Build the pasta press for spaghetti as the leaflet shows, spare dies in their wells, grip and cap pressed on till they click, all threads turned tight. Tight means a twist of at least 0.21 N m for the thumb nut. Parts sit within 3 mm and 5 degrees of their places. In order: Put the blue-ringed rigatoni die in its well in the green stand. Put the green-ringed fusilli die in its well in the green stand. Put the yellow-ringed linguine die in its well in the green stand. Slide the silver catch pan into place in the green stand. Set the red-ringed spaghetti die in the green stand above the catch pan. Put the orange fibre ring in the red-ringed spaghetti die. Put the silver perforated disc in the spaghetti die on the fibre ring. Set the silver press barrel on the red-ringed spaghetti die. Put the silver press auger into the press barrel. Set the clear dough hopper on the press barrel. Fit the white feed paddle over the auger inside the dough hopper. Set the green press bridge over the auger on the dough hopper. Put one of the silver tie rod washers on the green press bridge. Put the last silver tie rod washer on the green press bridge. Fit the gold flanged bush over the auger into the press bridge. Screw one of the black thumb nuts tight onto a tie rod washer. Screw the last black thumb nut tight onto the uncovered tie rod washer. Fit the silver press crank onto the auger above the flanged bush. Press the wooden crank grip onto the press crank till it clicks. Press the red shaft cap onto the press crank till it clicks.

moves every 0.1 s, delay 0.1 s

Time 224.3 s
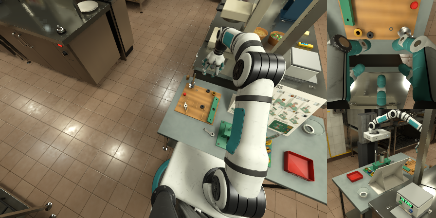C561 R581661410500600499480501598070t500457647i540487646m525535647r475535647l460487646e568564313

R459512516
R465513512
R476514507
R486513503
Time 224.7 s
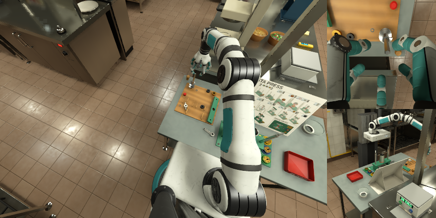C561 R565666417500600499480501598070t500457647i540487646m525535647r475535647l460487646e561573319

R495508501
hold
hold
hold
hold
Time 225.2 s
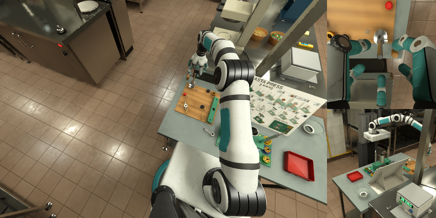C561 R562670418500600500480500598070t500457647i540487646m525535647r475535647l460487646e559576320

hold
R501498498
hold
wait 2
R502509498t500503500i497501500m498497500r502497500l503501500
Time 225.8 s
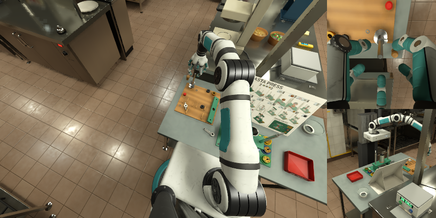C561 R562669418500600500480500598070t500457647i540487646m525535647r475535647l460487646e559576320

R503518497500501500500t500507500i494502500m496494500r504494500l506502500
R502525497t500510500i491503500m494491500r506492500l509503500
R501526498t500511500i490503500m493490500r507491500l511503500
R500529498t500511500i489503500m493490500r507490500l511503500
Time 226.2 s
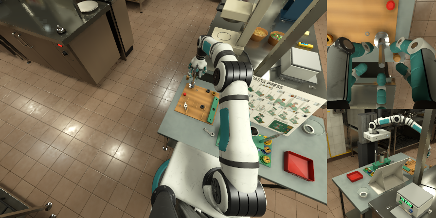C561 R563680417500600499481501598051t500467647i533490646m520527647r480527647l468490646e560580322

R501528499t500502499i497501499m498497498r502497499l503501499
R501528499t500506498i493502497m495493496r505493497l507502497
R501526499t500502500i499500500m498498500r501498500l502501500
R500520498t500503501i498501501r501498501l502501501
